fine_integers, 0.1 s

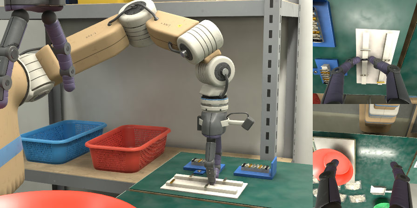R 379 -153 275, 0 0 -100, 0 100 0, 126, tips 0 -74 146, 0 74 147. L 478 350 19, 0 0 -100, 6 -100 0, 20, tips 0 18 146, 0 -18 147. Base. Camera 741 -669 355, -36 92 -16, 93 36 -1
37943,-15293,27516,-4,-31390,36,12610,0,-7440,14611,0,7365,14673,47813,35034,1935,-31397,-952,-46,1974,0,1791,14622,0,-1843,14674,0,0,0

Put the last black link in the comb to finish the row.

37939,-15288,27519,-4,-31398,23,12610,0,-7436,14613,0,7360,14675,47816,35182,3165,-31398,-955,-49,533,0,1310,14505,0,-1082,14467,3,-5,0
